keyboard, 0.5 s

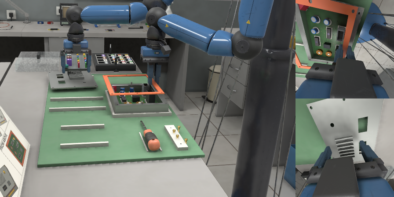R -280 417 1483, 0 100 0, -96 0 -29, 93. L 39 387 1275, 0 100 -1, 98 0 22, 15. Base. Camera 1342, 2 34 94, 100 -5 0

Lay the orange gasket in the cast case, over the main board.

L> d16 f15 w6 e1 x15
